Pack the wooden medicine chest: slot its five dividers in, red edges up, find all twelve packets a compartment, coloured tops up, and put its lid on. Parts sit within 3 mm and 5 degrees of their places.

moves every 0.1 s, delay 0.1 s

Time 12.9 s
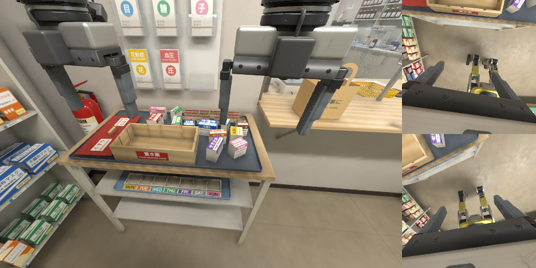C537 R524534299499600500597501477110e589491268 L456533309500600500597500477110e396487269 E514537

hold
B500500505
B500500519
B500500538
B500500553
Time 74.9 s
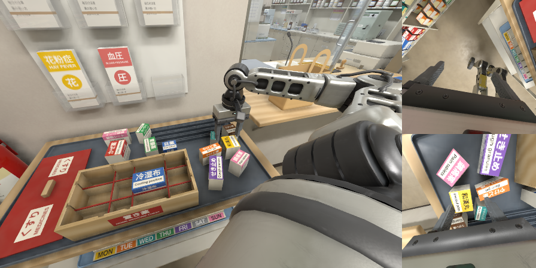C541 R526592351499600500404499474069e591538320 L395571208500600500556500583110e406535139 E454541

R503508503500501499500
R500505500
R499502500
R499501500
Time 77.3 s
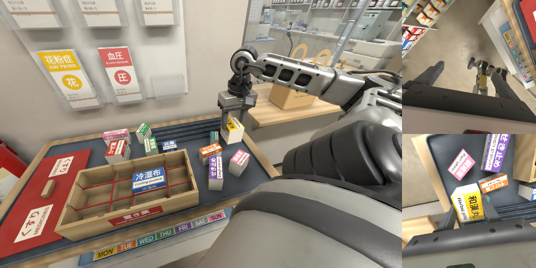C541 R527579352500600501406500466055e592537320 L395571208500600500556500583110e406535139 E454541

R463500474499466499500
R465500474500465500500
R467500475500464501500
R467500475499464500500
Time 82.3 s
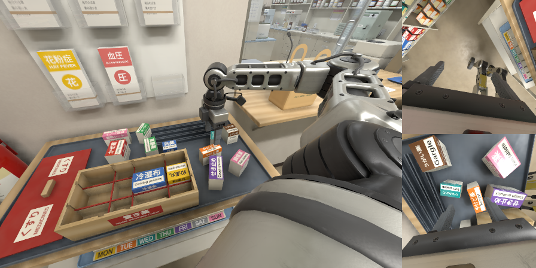C541 R513591352500600500534500406069e580531331 L395571208500600500556500583110e406535139 E454541

R542501547501498499500
R537502540
R527505530500499500500
R514509517500499500500
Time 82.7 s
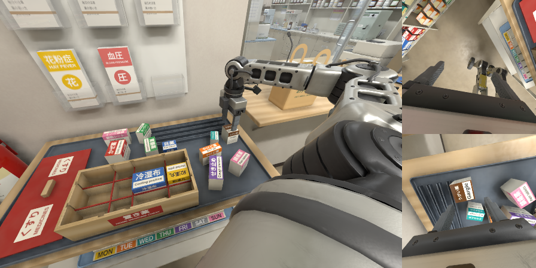C541 R530591371500600500536500407069e586533326 L395571208500600500556500583110e406535139 E454541

R504509506
R499506501
R499503500
hold
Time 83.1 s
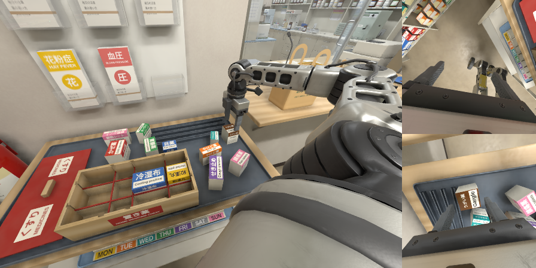C541 R532594374500600500537500407069e586533326 L395571208500600500556500583110e406535139 E454541

hold
R500508500501501500500
R500515501
R501519500
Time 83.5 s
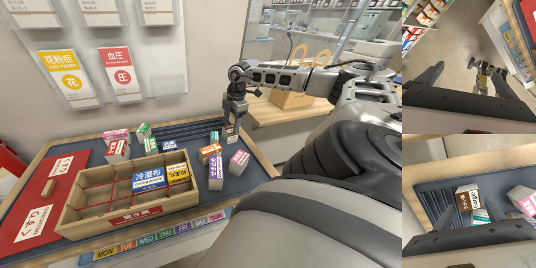C541 R532597374500600500536500407069e586533326 L395571208500600500556500583110e406535139 E454541

R500518500500500500495
R500513500
R500507500500500500493
R500502500500500500493
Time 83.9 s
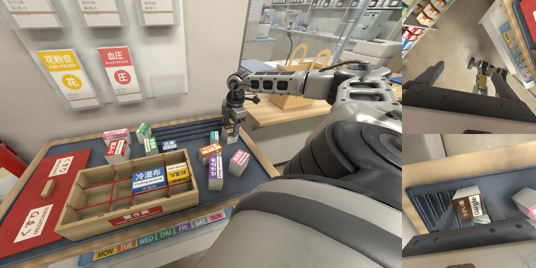C541 R532603374500600500536500407062e585533327 L395571208500600500556500583110e406535139 E454541

hold
R499500500500500500496
R499498500
R500490500
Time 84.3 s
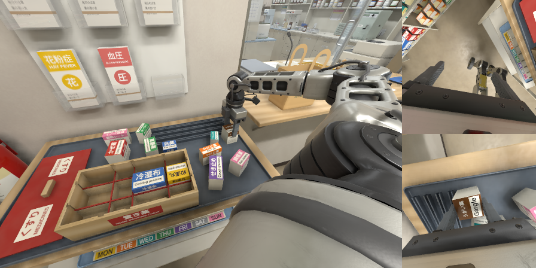C541 R532604374500600500536500407056e585533327 L395571208500600500556500583110e406535139 E454541

R500479500
R498463498500500500497
R494452495
R483452487
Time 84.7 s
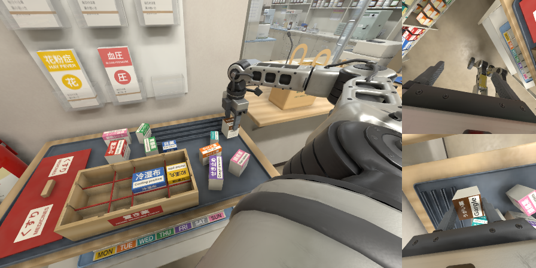C541 R531592373500600501536500407055e586533326 L395571208500600500556500583110e406535139 E454541

R471461479500501500500
R460476471
R453490465500501500500
R450497462
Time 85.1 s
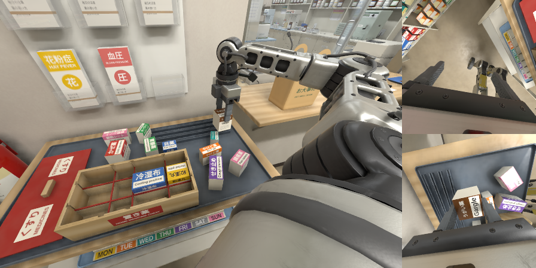C541 R518578363500600501535501406055e582531329 L395571208500600500556500583110e406534139 E454541

R449499462500501500500e469488518
R449501462499502500500e463486519
R449500463e458486518
R449500462499502500500e456486516
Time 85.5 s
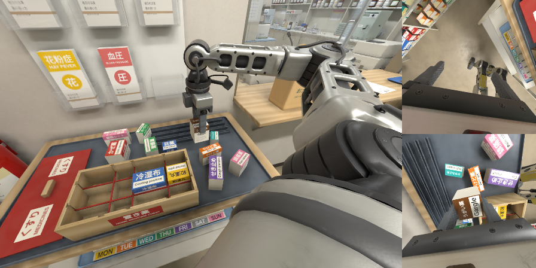C541 R496578347501600500533500406055e569526337 L395571208500600500556500583110e406534139 E454541

R449500463500502501500
R450500463
R450500463500501500500
R449500462500502500500
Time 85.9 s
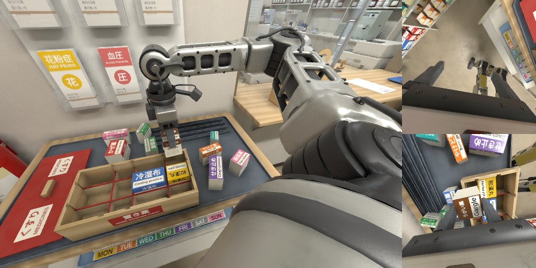C541 R474577330501600500531500405055e548521342 L395571208500600500556500583110e406534139 E454541

R449500462e441491496
R449499463500501501500e442493491
R451500464500501501500e444494486
R460503469
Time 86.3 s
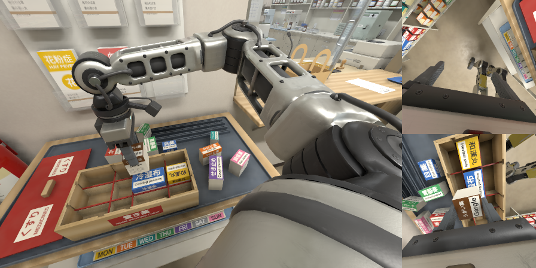C541 R452577314501600500529500404055e521518341 L395571208500600500556500583110e406534139 E454541

R470505478
R484507489
R494508497
R500507500
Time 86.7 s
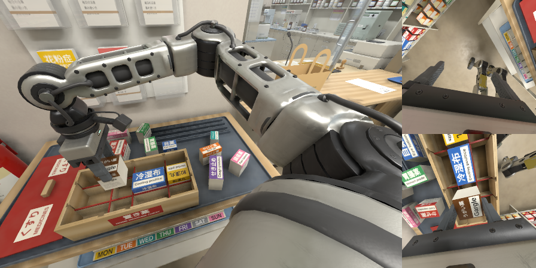C541 R441580306501600500529500404055e506518336 L395571208500600500556500583110e406534139 E454541

R501504500
hold
hold
R499505500
